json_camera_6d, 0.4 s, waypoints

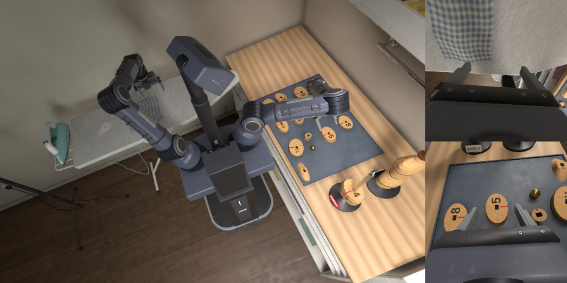R 613 -86 1281, 38 90 19, -92 39 -1, 81. L -324 -266 1302, 19 45 87, 93 -36 -1, 110. Base. Camera 1260, -19 -45 -87
{"right": {"position": [0.613, -0.086, 1.281], "rotation": [0.085, 0.171, -0.982, -0.919, 0.394, -0.011], "gripper": 0.081}, "left": {"position": [-0.324, -0.266, 1.302], "rotation": [-0.311, -0.817, 0.486, 0.932, -0.362, -0.012], "gripper": 0.110}, "base": [0.000, 0.000, 0.000]}

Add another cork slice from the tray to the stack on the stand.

{"right": {"position": [0.630, -0.046, 1.302], "rotation": [0.098, 0.165, -0.981, -0.912, 0.410, -0.022], "gripper": 0.081}, "left": {"position": [-0.324, -0.266, 1.302], "rotation": [-0.311, -0.817, 0.485, 0.932, -0.362, -0.013], "gripper": 0.110}, "base": [0.000, 0.000, 0.000]}
